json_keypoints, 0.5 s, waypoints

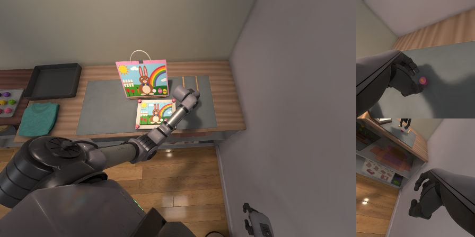R 259 -330 95, 0 0 -100, 85 52 1, 13, tips 16 27 109, 23 66 109, 5 44 74, -11 40 66, -27 38 59. L 588 244 52, 0 0 -100, -100 4 0, 33, tips 15 -23 125, 23 -71 126, 5 -71 126, -11 -40 66, -27 -37 60. Base. Head 41 69. Camera 202 37 828, 27 24 -93, 66 -75 0
{"right": {"points": [258.4, -330.8, 214.6, 245.0, -339.0, 94.5, 272.9, -321.9, 94.7], "thumb": [15.7, 27.0, 108.8], "index": [22.6, 65.8, 109.4], "middle": [5.0, 43.8, 73.8], "ring": [-11.3, 40.1, 65.6], "little": [-27.1, 37.9, 59.0]}, "left": {"points": [587.7, 243.4, 171.7, 561.3, 245.0, 51.7, 614.0, 242.6, 51.7], "thumb": [15.3, -23.2, 124.6], "index": [22.6, -71.1, 125.7], "middle": [5.0, -70.8, 125.5], "ring": [-11.3, -40.3, 65.8], "little": [-27.0, -37.4, 59.5]}, "base": [0.0, 0.0, 0.000], "head": [0.720, 1.199]}

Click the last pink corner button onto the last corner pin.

{"right": {"points": [258.6, -330.7, 214.8, 245.0, -338.9, 94.7, 273.4, -321.4, 94.9], "thumb": [15.8, 27.0, 108.8], "index": [22.6, 65.7, 109.3], "middle": [5.0, 43.9, 73.5], "ring": [-11.4, 40.4, 65.7], "little": [-27.5, 38.2, 59.0]}, "left": {"points": [587.5, 240.5, 141.0, 561.1, 241.9, 21.0, 614.2, 239.6, 21.1], "thumb": [15.4, -23.2, 124.6], "index": [22.3, -71.5, 126.1], "middle": [5.0, -71.5, 125.7], "ring": [-11.4, -39.7, 65.4], "little": [-27.3, -37.4, 59.6]}, "head": [0.718, 1.199]}
